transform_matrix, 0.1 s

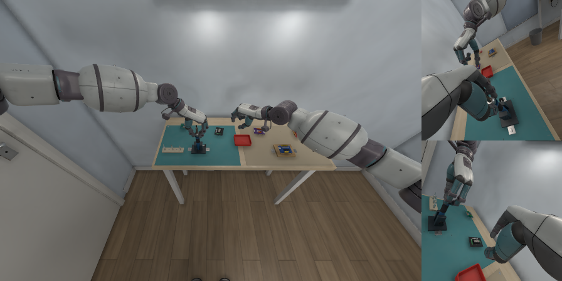R 774 -145 927, 27 27 -93, 65 66 38, 16, tips 21 32 153, 23 83 154, 9 54 93. L 702 70 917, -2 0 -100, -16 99 1, 14, tips 21 -38 153, 33 -72 155, 8 -73 154. Base. Head 0 49. Camera 192 1 1443, 66 0 -75, 0 -100 0
right matrix: -0.711 0.651 0.267 0.774 0.704 0.659 0.266 -0.145 -0.003 0.377 -0.926 0.927; gripper: 0.016; thumb: 0.021 0.032 0.153; index: 0.023 0.083 0.154; middle: 0.009 0.054 0.093
left matrix: -0.987 -0.157 -0.020 0.702 -0.157 0.988 0.003 0.070 0.020 0.006 -1.000 0.917; gripper: 0.014; thumb: 0.021 -0.038 0.153; index: 0.033 -0.072 0.155; middle: 0.008 -0.073 0.154
base: 0.000 0.000 0.000
head: -0.001 0.850

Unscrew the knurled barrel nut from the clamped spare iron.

right matrix: -0.711 0.651 0.267 0.774 0.704 0.659 0.266 -0.146 -0.003 0.377 -0.926 0.928; index: 0.022 0.083 0.154
left matrix: -0.929 -0.369 -0.017 0.701 -0.369 0.930 0.005 0.067 0.014 0.011 -1.000 0.916; gripper: 0.000; thumb: 0.023 -0.050 0.150; index: 0.033 -0.067 0.153; middle: 0.008 -0.068 0.153
